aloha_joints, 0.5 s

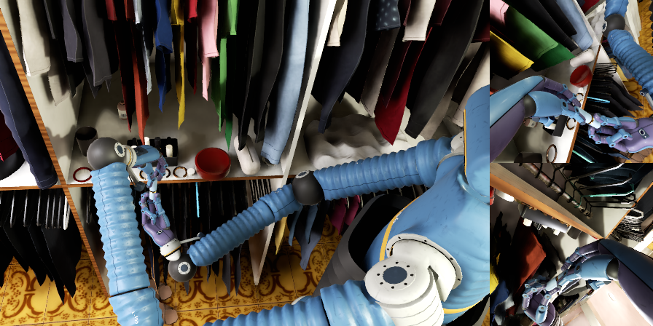R joints 47 -10 -85 63 107 90 114, 709 267 984, 38 -24 89, 92 2 -39, 16, tips 15 27 145, 24 56 142, 6 58 143, -9 36 57. L joints 55 44 -40 95 98 -87 -47, 720 258 1047, -2 -9 -100, -4 100 -9, 15, tips 15 -27 144, 24 -58 142, 6 -57 143, -9 -35 58. Torso joints 440. Camera 115 751 2058, 34 -55 -77, -79 -61 9
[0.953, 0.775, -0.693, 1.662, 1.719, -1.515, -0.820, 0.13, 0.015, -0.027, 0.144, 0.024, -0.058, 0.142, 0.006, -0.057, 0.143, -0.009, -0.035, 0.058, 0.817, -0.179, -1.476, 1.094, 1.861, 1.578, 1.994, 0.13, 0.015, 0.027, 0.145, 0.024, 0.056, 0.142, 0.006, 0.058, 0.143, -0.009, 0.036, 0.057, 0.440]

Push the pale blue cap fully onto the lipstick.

[0.942, 0.778, -0.693, 1.661, 1.716, -1.509, -0.829, 0.00, 0.018, -0.072, 0.136, 0.020, -0.037, 0.133, 0.005, -0.036, 0.131, -0.009, -0.035, 0.058, 0.817, -0.179, -1.476, 1.094, 1.861, 1.578, 1.994, 0.00, 0.017, 0.057, 0.141, 0.021, 0.043, 0.136, 0.005, 0.044, 0.136, -0.009, 0.035, 0.058, 0.440]
